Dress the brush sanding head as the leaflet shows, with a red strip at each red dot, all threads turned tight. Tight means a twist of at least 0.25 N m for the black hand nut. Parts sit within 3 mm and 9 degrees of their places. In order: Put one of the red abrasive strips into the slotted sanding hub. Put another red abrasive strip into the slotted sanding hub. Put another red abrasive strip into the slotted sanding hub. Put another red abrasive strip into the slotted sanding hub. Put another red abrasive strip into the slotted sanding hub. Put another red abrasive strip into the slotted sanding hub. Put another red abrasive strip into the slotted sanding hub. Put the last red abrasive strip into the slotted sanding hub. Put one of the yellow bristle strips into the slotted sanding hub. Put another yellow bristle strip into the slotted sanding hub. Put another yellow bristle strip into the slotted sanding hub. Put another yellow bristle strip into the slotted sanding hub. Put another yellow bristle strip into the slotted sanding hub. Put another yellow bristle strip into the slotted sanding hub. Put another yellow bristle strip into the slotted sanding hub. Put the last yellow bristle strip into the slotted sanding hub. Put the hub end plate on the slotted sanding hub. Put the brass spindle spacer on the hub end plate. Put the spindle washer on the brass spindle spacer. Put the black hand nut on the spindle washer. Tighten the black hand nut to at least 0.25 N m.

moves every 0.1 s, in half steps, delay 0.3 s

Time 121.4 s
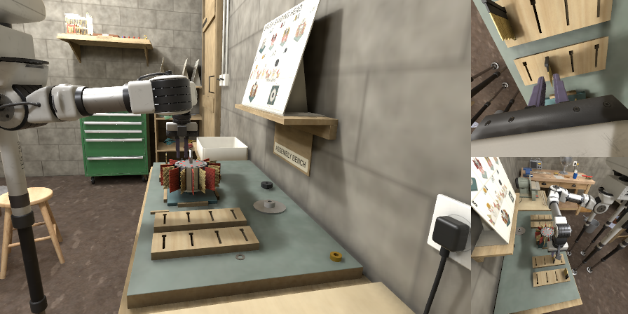C514 R450568511499600500598501522017e462508421

R501534498
R500538500
R499534502
R500522500500498500483
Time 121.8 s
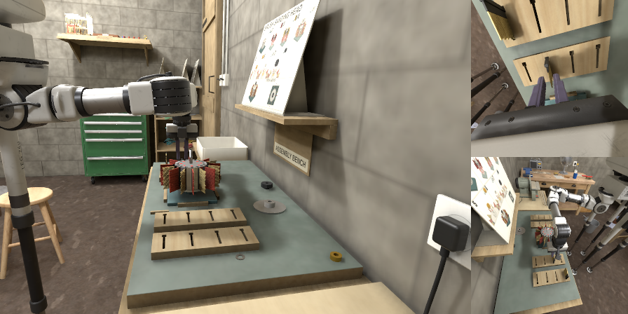C514 R450571511499600500598501521017e462510421

R500510500
hold
hold
hold
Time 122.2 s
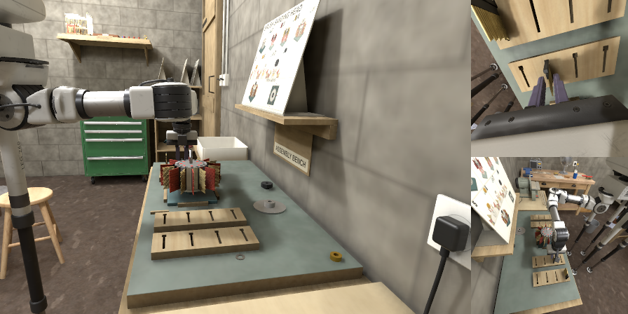C514 R450577511499600500597501522017e462512421

hold
R500498500
R500486500
R501470498500502500500
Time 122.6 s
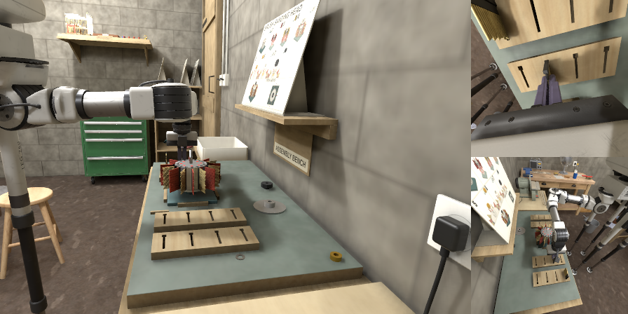C514 R450577511499600500597501522002e462512421

R500438494501510498500
R501412484499522497500
R503388467497544497500
R504384451495568496500
